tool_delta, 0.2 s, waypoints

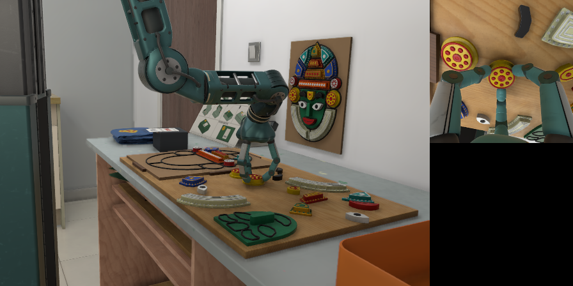R 110 264 977, 0 100 0, 37 0 -93, 41, tips 0 -28 152, 25 15 152, -26 15 152. Base. Camera 302, 1 18 98, 100 -3 0

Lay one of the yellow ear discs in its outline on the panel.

R491472466500500498485t500505499i494497498m506496498 B500500500
